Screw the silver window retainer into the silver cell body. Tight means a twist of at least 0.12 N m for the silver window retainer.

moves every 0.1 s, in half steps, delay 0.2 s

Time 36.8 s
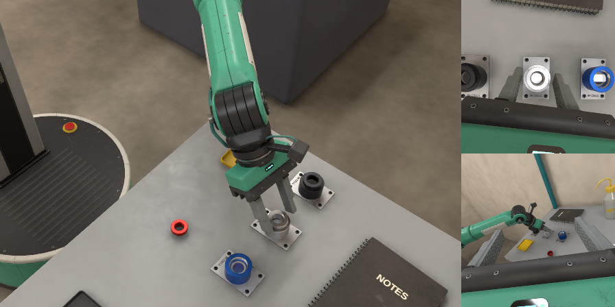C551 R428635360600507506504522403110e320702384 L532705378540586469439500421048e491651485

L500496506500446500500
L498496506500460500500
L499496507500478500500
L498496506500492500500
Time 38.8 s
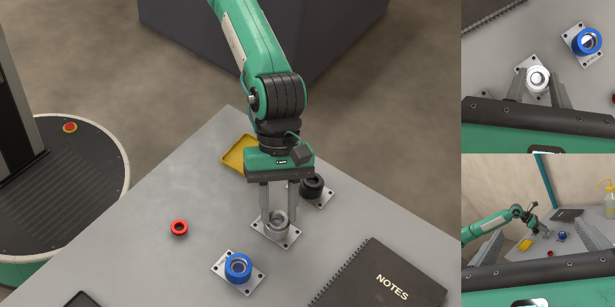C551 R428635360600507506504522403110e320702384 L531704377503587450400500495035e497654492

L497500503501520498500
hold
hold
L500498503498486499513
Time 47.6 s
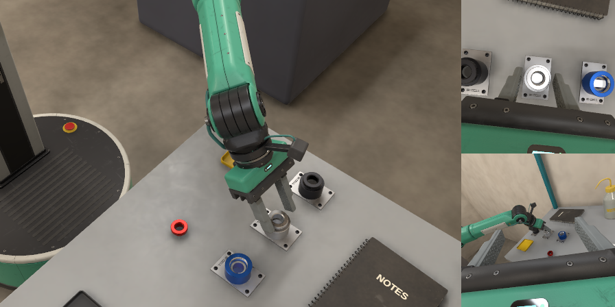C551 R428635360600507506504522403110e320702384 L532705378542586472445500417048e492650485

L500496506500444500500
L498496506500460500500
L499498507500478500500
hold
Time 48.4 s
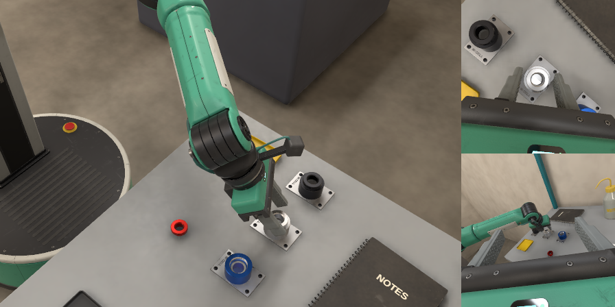C551 R428635360600507506504522403110e320702384 L532705378549587494487500401048e478647471

L499498504500550500500
L497500503500562500500
L496500502502572501500
L496500502502576501500
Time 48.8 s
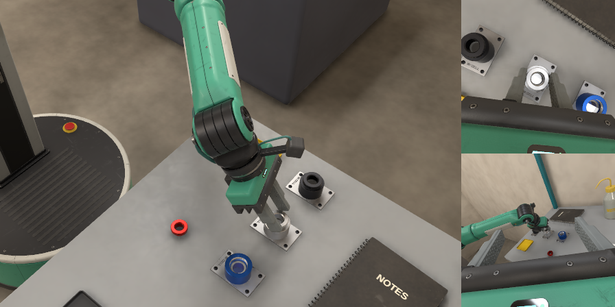C551 R428635360600507506504522403110e320702384 L532704378545586477453500412035e490649483

L495500503502580501500
L495500503502582501500
L495500503502580501500
L493500505502578501500
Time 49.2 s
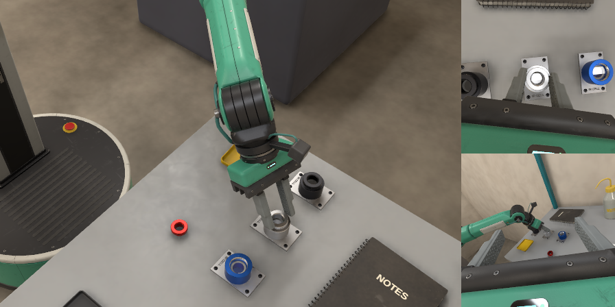C551 R428635360600507506504522403110e320702384 L531704377527587458416500446035e496651491

L493500505500574500500
L493500505500568500500
L496498505502556501500
L496498505502540501500
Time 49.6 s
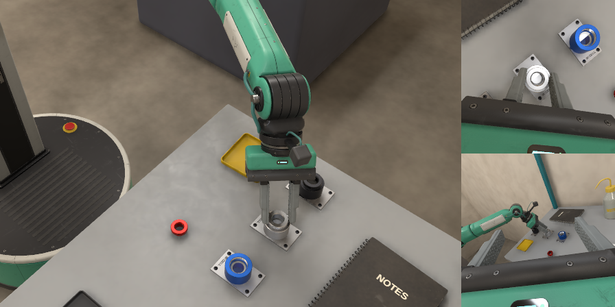C551 R428635360600507506504522403110e320702384 L531704377497586450400500507035e496653491

L496498505500522500500
hold
L498498506
hold
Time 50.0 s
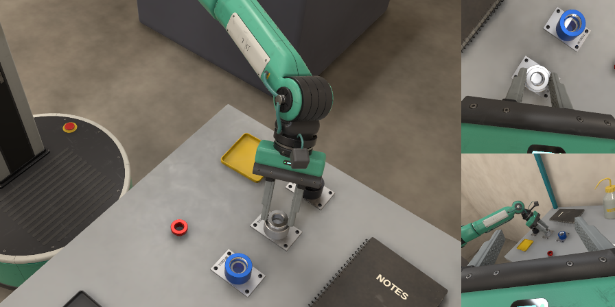C551 R428635360600507506504522403110e320702384 L530704377487587452403500526035e492651486

L498498506500496500513
L499498504500484500500
L500498503500470500500
L500498503500452500500
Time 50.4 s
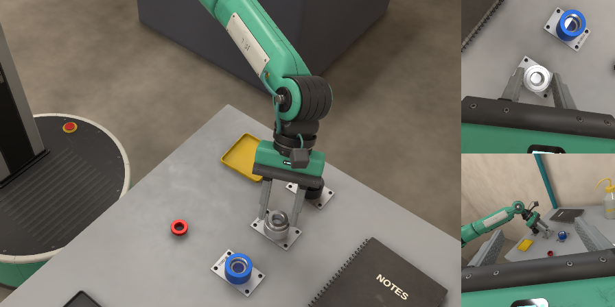C551 R428635360600507506504522403110e320702384 L530704377488587452403500523048e492651486

L502498504498438499500
L502498504498430499500e511502515
L502496504500422500500
L502498504500420500500
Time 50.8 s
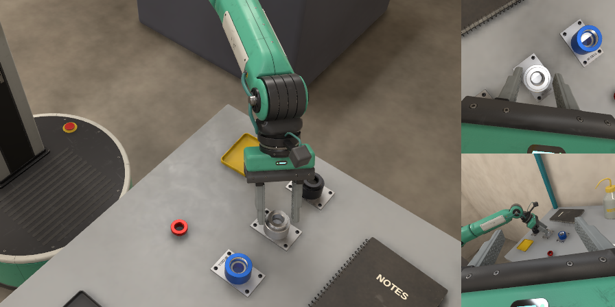C551 R428635360600507506504522403110e320702384 L531704377512587452403500478048e498652494

L502496504498420499500
L502498507498418499500
L502496507498420499500
L500496506498426499500
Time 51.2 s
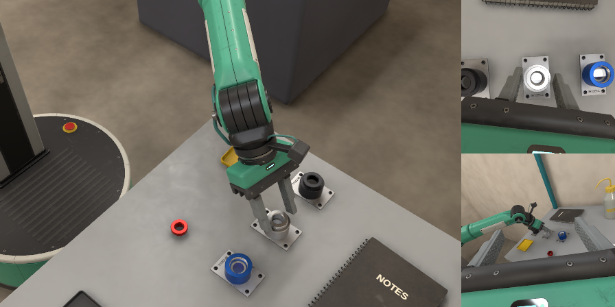C551 R428635360600507506504522403110e320702384 L531704378535587464428500431048e496650490

L500496506500432500500
L500498506500446500500
L498496506500460500500
L499496507500478500500
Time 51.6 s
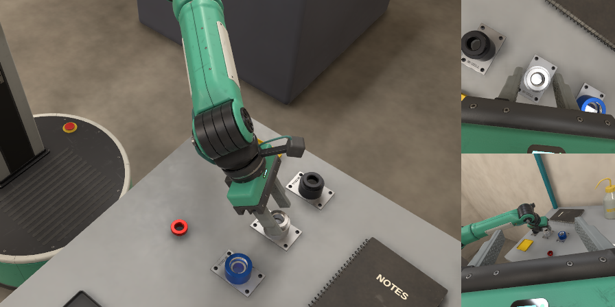C551 R428635360600507506504522403110e320702384 L532705378549587489477500403048e482647475

hold
hold
hold
L497498503500516500482
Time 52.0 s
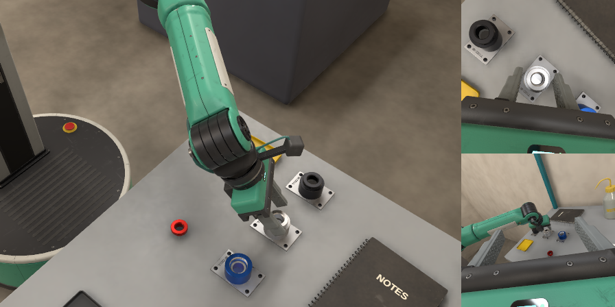C551 R428635360600507506504522403110e320702384 L532705378549587494487500401048e478647471

L496498502500534500500
L500500503500548500500
L499500502500562500500
L499500502500572500500
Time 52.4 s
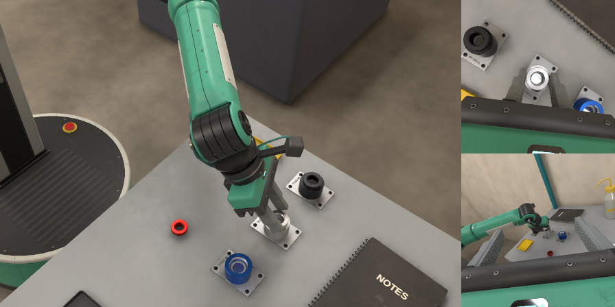C551 R428635360600507506504522403110e320702384 L532704378548587485470500405035e483647476

L496500502502578501500
L496500502502580501500
L496500502502580501500
L495500503502580501500
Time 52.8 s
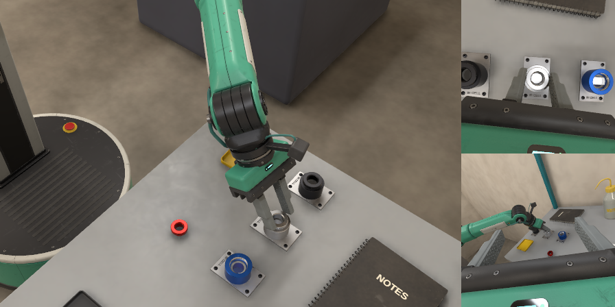C551 R428635360600507506504522403110e320702384 L531704377530587460420500440035e497650491

L495500503500578500500
L495500503500574500500
L495500503500568500500
L496500502500554500500
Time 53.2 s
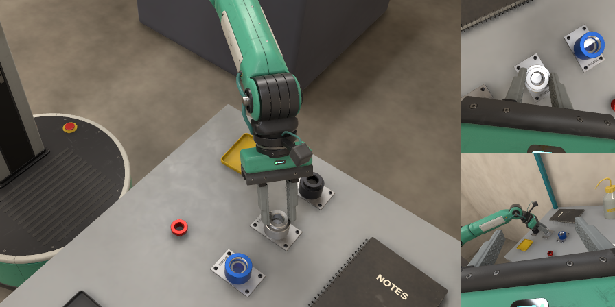C551 R428635360600507506504522403110e320702384 L531704377503587450400500495035e497652493

L497498503500540500500
L497498503500522500500
hold
hold
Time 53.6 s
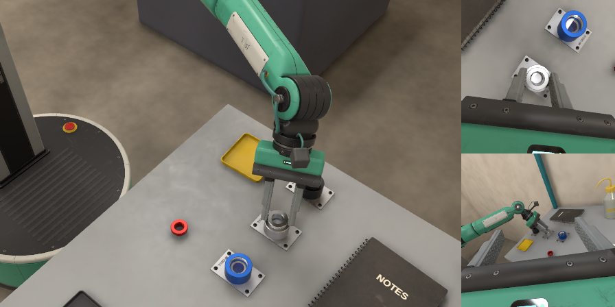C551 R428635360600507506504522403110e320702384 L530704377487587452403500525035e493651487

L499498504500484500513
L499500504500466500500
L499500504498452499500
L502498504498438499500
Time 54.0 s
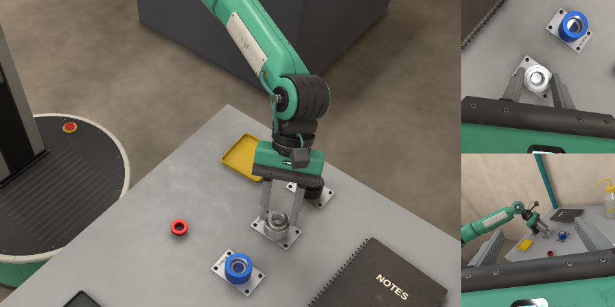C551 R428635360600507506504522403110e320702384 L530704377491587451402500518048e493651487

L502496504500428500500e506498511
L502496504500422500500
L502500504498420499500
L503498505498420499500
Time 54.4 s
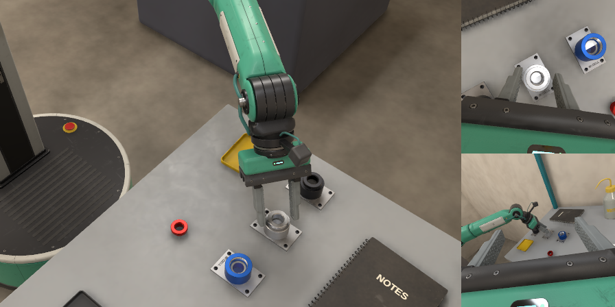C551 R428635360600507506504522403110e320702384 L531704377515587453405500470048e498651493

L503496505498420499500
L502496504498420499500
L500496506498424499500
L499496507500432500500
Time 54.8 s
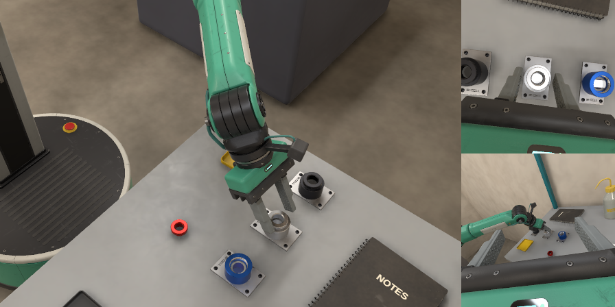C551 R428635360600507506504522403110e320702384 L532705378542586472445500417048e492648485

L500496506500446500500
L500496506498460499500
L499496507498478499500
hold
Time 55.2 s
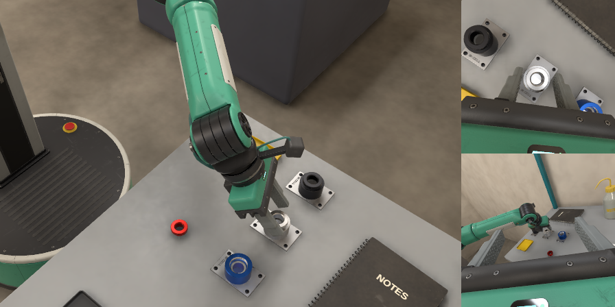C551 R428635360600507506504522403110e320702384 L532705378550586492484500401048e480647472

hold
hold
L497498503500516500481
L497498503502532501500
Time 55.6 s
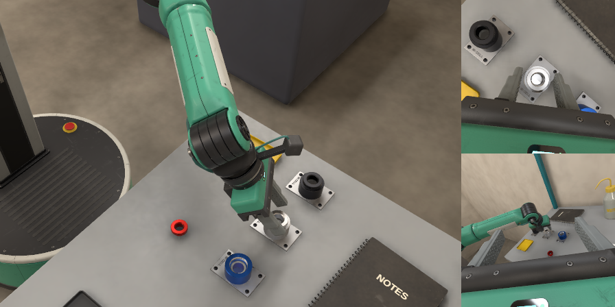C551 R428635360600507506504522403110e320702384 L532705378550586493487500401048e479646472

L499500504502548501500
L499500502500562500500
L497500503502572501500
L496502502502578501500
